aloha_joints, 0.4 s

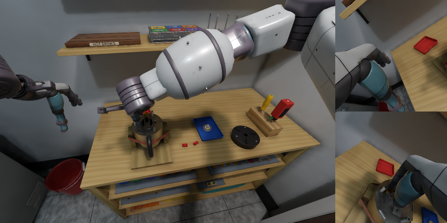R joints 133 25 -116 124 54 -74 108, 627 43 199, 5 0 -100, 100 0 5, 5, tips 22 40 153, 24 75 155, 9 56 79. L joints 114 73 -84 129 62 -74 59, 631 292 275, 0 0 -100, -100 0 0, 119, tips 22 14 152, 30 -130 154, 6 -130 154. Torso joints 471. Base. Head -10 42. Camera 203 -14 619, 73 -13 -67, -17 -99 0
[1.989, 1.271, -1.467, 2.246, 1.088, -1.297, 1.038, 1.00, 0.022, 0.014, 0.152, 0.030, -0.130, 0.154, 0.006, -0.130, 0.154, 2.327, 0.441, -2.020, 2.164, 0.940, -1.293, 1.891, 0.04, 0.022, 0.040, 0.153, 0.024, 0.075, 0.155, 0.009, 0.056, 0.079, 0.471, 0.000, 0.000, 0.000, -0.173, 0.734]

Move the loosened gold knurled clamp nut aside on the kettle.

[1.989, 1.271, -1.467, 2.246, 1.088, -1.297, 1.038, 1.00, 0.022, 0.014, 0.152, 0.030, -0.130, 0.154, 0.006, -0.130, 0.154, 2.327, 0.441, -2.020, 2.164, 0.940, -1.293, 1.891, 0.05, 0.022, 0.039, 0.153, 0.024, 0.075, 0.156, 0.009, 0.056, 0.079, 0.471, 0.000, 0.000, 0.000, -0.176, 0.734]
